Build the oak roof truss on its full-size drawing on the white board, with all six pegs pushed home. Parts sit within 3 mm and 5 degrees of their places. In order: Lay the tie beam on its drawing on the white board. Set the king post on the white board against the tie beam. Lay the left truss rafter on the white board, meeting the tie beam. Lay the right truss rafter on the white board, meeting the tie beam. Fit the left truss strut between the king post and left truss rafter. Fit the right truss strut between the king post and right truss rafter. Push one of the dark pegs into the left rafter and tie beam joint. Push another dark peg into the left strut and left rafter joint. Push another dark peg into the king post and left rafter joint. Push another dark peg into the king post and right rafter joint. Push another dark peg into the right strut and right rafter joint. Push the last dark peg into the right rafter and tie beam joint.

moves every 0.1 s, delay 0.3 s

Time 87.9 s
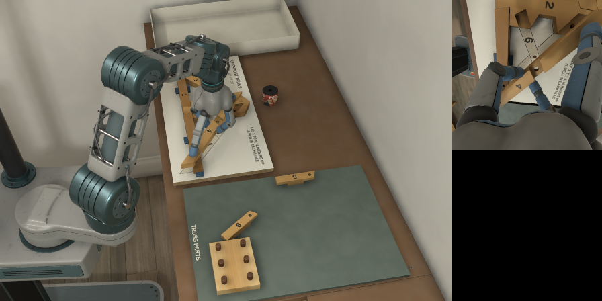C548 R481757514498600507588505453020t500480656i617500644m500519657r384500644e446663454

hold
R500502499
hold
R500501500
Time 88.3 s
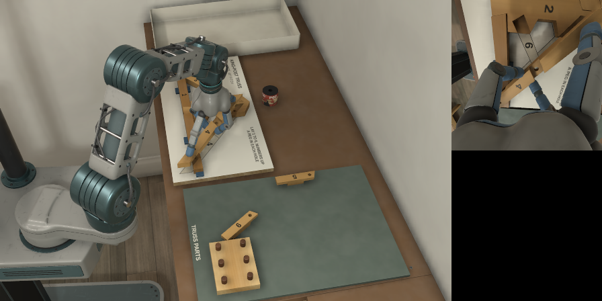C548 R480761516498600508587506451020t500480656i617500644m500519657r384500644e447664456

hold
hold
R500499500500501500500
hold
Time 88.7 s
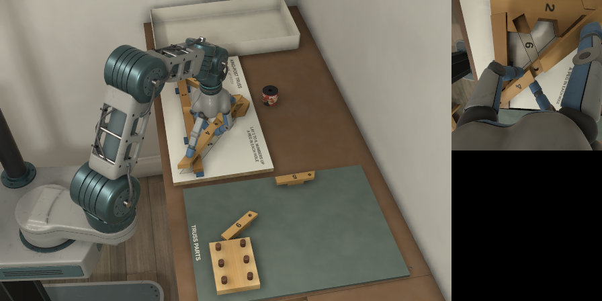C548 R480761516498600508587506451020t500480656i617500644m500519657r384500644e447664456

hold
R500500499
R500500498
R500501498
R501503499
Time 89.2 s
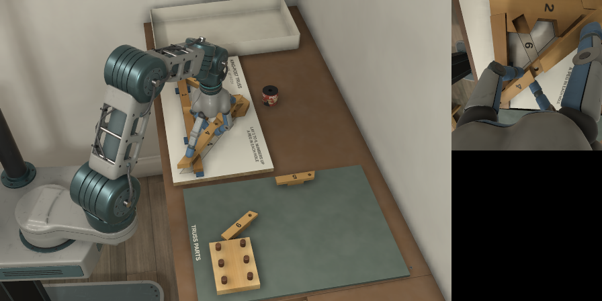C548 R480761516498600508586506450020t500480656i617500644m500519657r384500644e447664456

R502503499
R502502499500500499500
R501504500499500497500
R500506501498500495500e496504504
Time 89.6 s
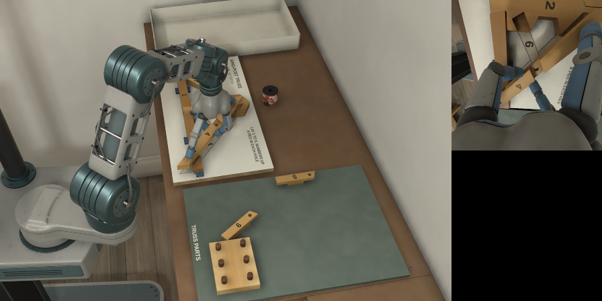C548 R480762515498600508586506450020t500480656i617500644m500519657r384500644e447664456

R500505503497500496500
R502502504498501497500
R501503504498500498500
R500505502498500498500
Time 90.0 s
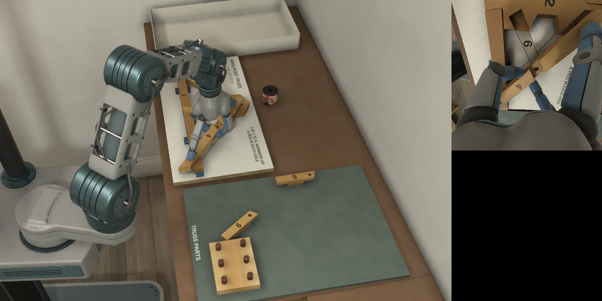C548 R481764515501600506587502450020t500480656i617500644m500519657r384500644e447665457

R498505500497501497500
R497505499496501496500
R497503499497499497500
R498501500
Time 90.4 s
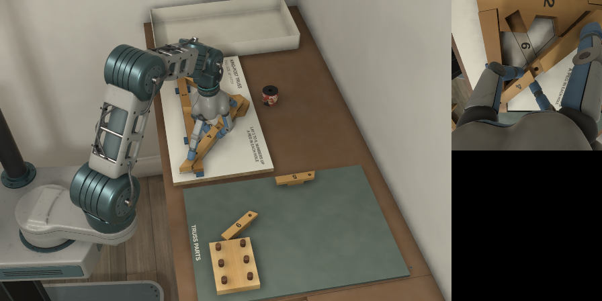C548 R481766516505600503586497449020t500480656i617500644m500519657r384500644e446666460

R499501500500499502500
R500503500501500504500
R501504500501500505500
R502503501500500504500
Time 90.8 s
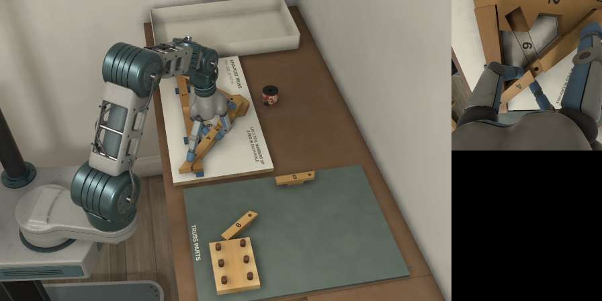C548 R481767516508600499586492450020t500480656i617500644m500519657r384500644e445667462

R501502501500500502500
hold
hold
Rt500513494i495500504m500477487r505500503
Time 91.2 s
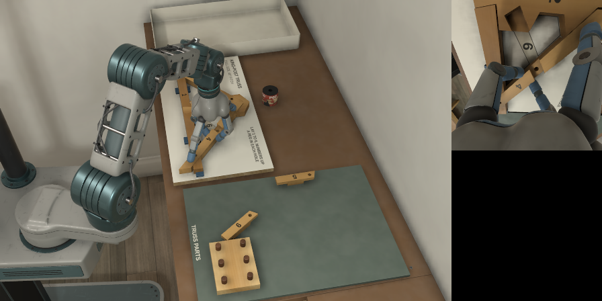C548 R481768516502600499587497450020t500480656i617500644m500519657r384500644e447668463

Rt500504498i498500501m500492496r502500501
Rt500499500i500500499m500501500r500500501
Rt500497500i500500499m500503500r500500501
Rt500495500i500500501m500505500r501500500
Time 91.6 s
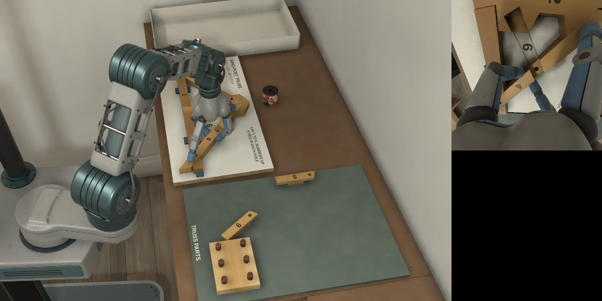C548 R481769516502600499587498450020t500480656i617500644m500519657r384500644e448668463

Rt500492500i502500499m500509500r498500499
Ri505500496r495500495
Rt500496501i505500495m500505500r494500494
Ri504500496r494500495
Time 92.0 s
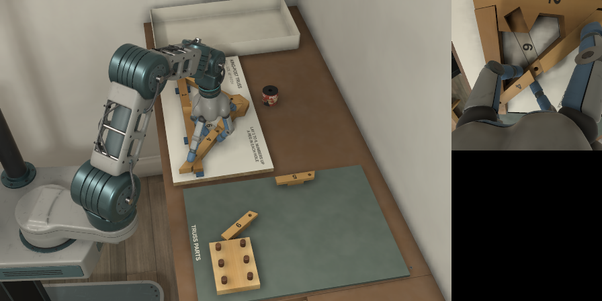C548 R481768516502600499587498450028t500476657i617500644m500523657r382500644e448668463

Ri503500497r497500497
Rr499500499
R500500500500500501500
hold
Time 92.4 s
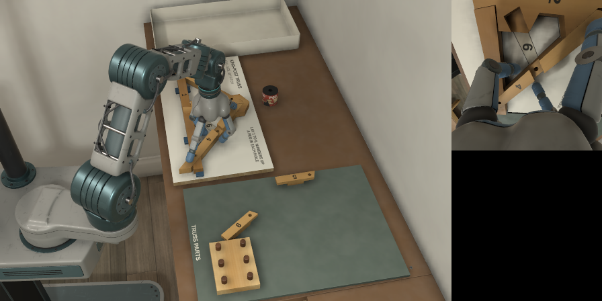C548 R481769516502600499587498450040t500470658i622500639m500529657r376500639e448668463

hold
hold
R500489500500498500500
R500478500500496499500t500501500
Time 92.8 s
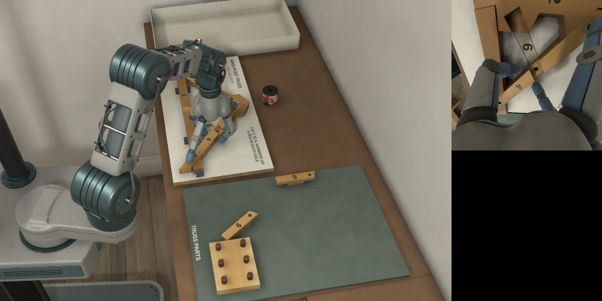C548 R481769516501600499587499450040t500470658i624500638m500529657r376500638e448668463

R501472499502491498500t500504498i499500501m500494498r501500501
R502473498503485496500t500503500i501500500m500497500r500500499
R504475496504483494500t500505498i499500501m500493497r502500502
R505478495505483492500t500508497i494500505m500488495r506500505
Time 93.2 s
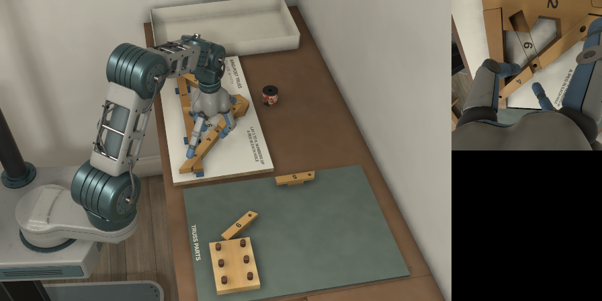C548 R481763516502600500589498454039t500471658i624500638m500529657r376500638e447667461

R507481493505484491500t500501500i499500500m500498500r499500500
R510482492504484490500t500503499i497500503m500495499r503500503
R512484491503484489500t500495503i504500497m500507504r497500497
R513487490503484489500m500506503
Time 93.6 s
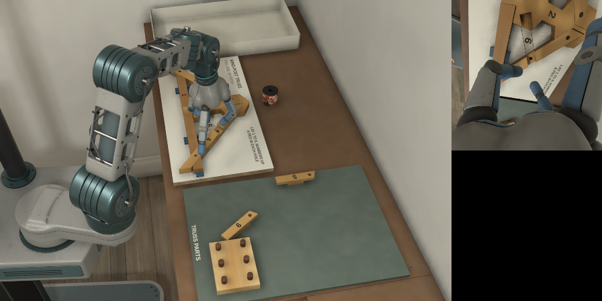C548 R483753515511599508597491477023t500478655i621500641m500520654r379500641e442662453

R515490488502484488500t500496502
R516492487501485488500
R517494488500485487500
R517496488499485487500m500501500
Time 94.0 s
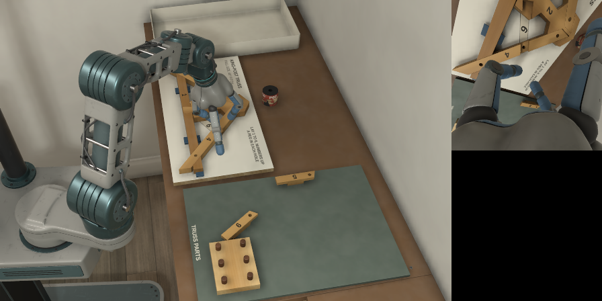C548 R489746511523596517597476499031t500474657i623500639m500524657r377500639e438659444

R517498487499486487500
R517499487498486487500
R518500487497487486500
R518500487495486487500
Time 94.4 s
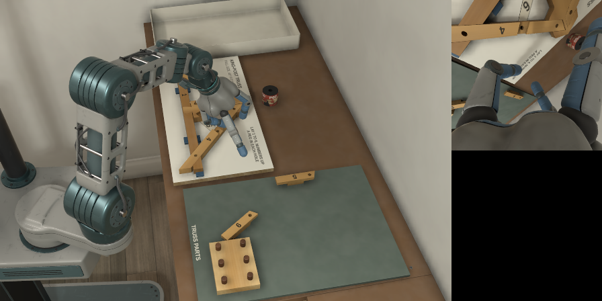C548 R495744507535591523590461518034t500473658i624500638m500526658r376500639e436657437

R519500486493486489500
R520500486491486491500
R521500486489486494500
R521500486488485496500
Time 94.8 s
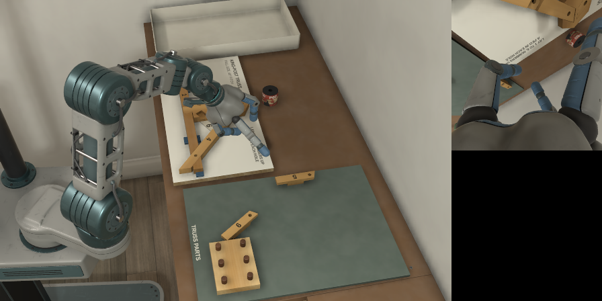C548 R504744501547584527573445541034t500473658i624500638m500526658r376500639e434656433

R520500487488485499500
R520500487487486502500
R520500488487487505500
R519500489488487506500
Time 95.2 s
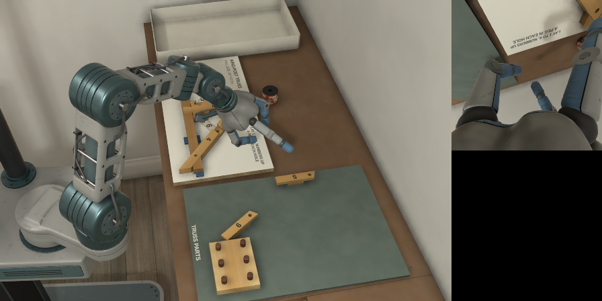C548 R513744495548584524558449564034t500473658i624500638m500526658r376500639e437657432

R518501489489486507500
R518502488489486508500
R518504489489486508500
R518505490490485508500
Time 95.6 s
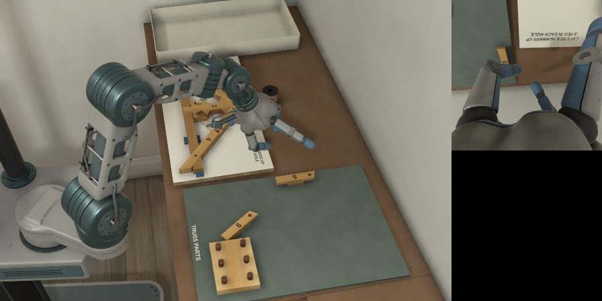C548 R521744489538591517546466582034t500473658i624500638m500527658r376500639e443659434

R518507490492485509500
R518508489492485509500
R517510490493485509500
R515512491494484510500
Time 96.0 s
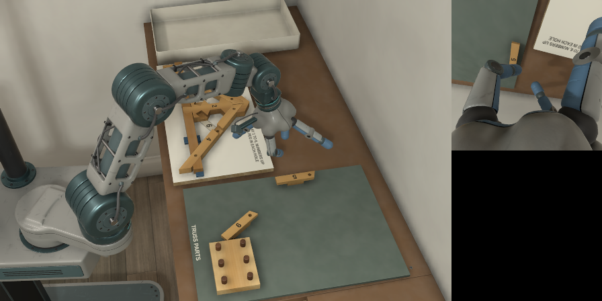C548 R528746484523597510529484594034t500473658i624500638m500527658r376500639e453664439

R513516492495484510500
R511518493496484510500
R508518495497485509500
R506518497497486508500
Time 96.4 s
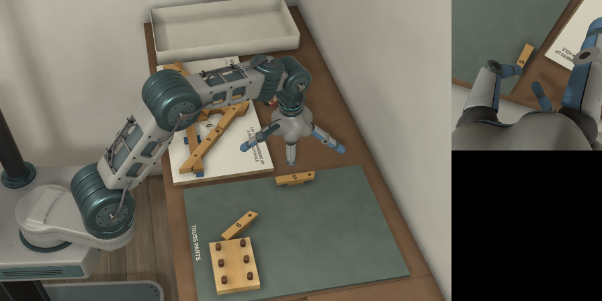C548 R533750480509600504511495599034t500473658i624500638m500527658r376500639e465671444

R504517499498489506500
R502514500499493504500
R500509500500497502500
R500506499500499501500
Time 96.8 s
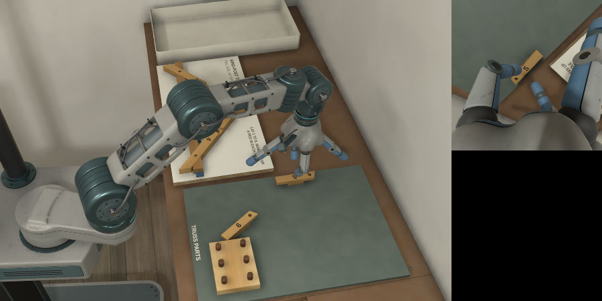C548 R537758478493600499486500599034t500473658i624500638m500527658r376500639e476681448

R500503500
hold
hold
hold
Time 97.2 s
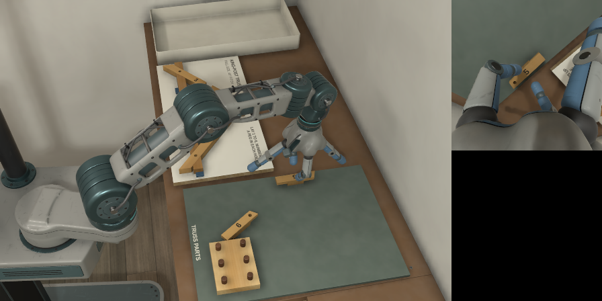C548 R537762478490599498482500598034t500473658i624500638m500527658r376500639e479685449

R500505500
R500510499500500499500
R500514499
R500514499
R500512501
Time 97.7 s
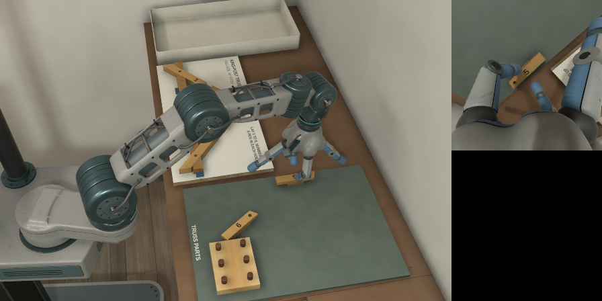C548 R537763478490600498482500598034t500473658i624500638m500527658r376500639e479685449

R500509501t500501500m500499500
R499506500t500504498i499500501m500494498r501500501
R500504500t500501500i500500499m500499500r500500499
Rt500503499i499500501m500495498r501500500
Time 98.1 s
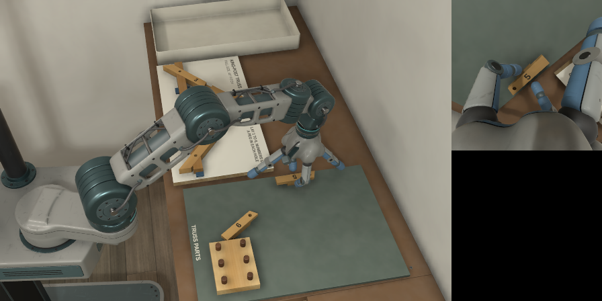C548 R537768478491600498482500598034t500473658i624500638m500527658r376500639e479687449

R500500500t500505498i496500504m500492497r504500503
Rt500500501i501500499m500501501r499500499
Rt500503501i501500499m500498502
hold
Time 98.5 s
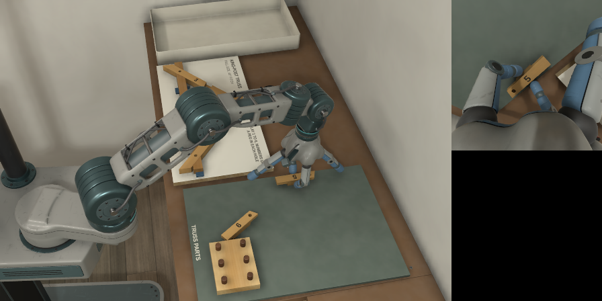C548 R537770478491600498482500598029t500475657i623500639m500524657r377500639e480688450

Rt500505500m500497501
Rt500505500m500495500
Rt500508496i498500502m500488494r501500501
Rt500514492i493500506m500477487r504500503
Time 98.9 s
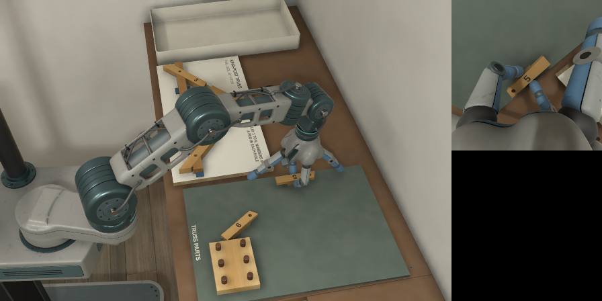C548 R537770478491600498482500598023t500479658i623500639m500521658r377500638e480687450

R500499500t500515491m500475485r506500505
R500497500t500512493i493500506m500479488r507500505
R500492500i493500505r507500505
R500488500t500511494i493500505r507500505e499500497
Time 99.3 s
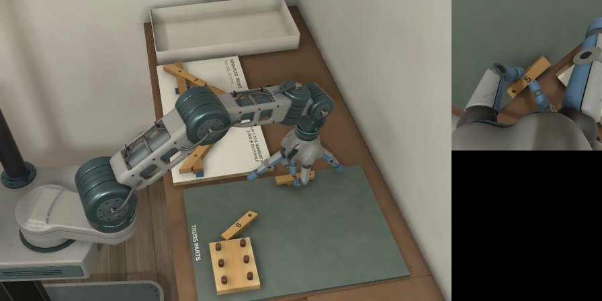C548 R537770478491600498482500598017t500482657i623500639m500518658r377500638e480687450

R500484500t500512494i493500505r506500504
R500481499t500513494i493500505m500477487r505500504
R500482500t500513493i493500505m500477486r505500503
R500485500r505500503
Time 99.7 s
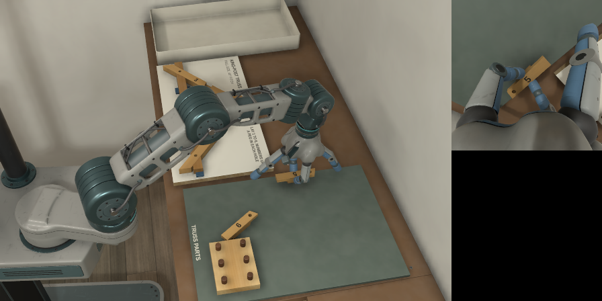C548 R537767478491600498482500598016t500482656i613500647m500518657r385500645e479687449

R500491500i498500501r505500503
R500496500t500514493i502500499r504500503
Rm500477486
Ri500500499m500476486r504500503
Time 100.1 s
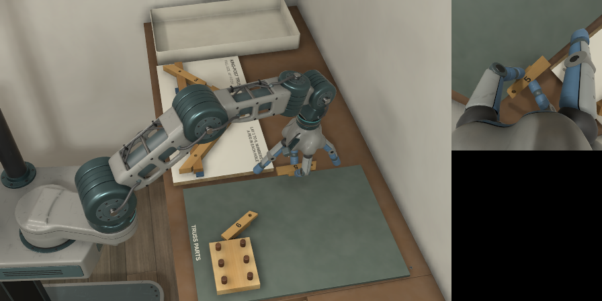C548 R537760478491600498482500598016t500482656i606500652m500517657r391500649e478685449

Ri501500499r505500503
R499499501500499500500r506500503
R494495508500496500500i496500502r506500503
R486491517501493500500
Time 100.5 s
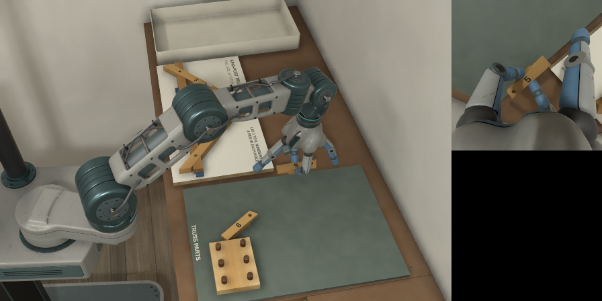C548 R537759478491600498482500598016t500482656i607500651m500517657r395500652e478685449

R477491529501489499500
R470493537501486499500i495500502m500477486
R466496542502485498500
R465497543502485498500i496500502
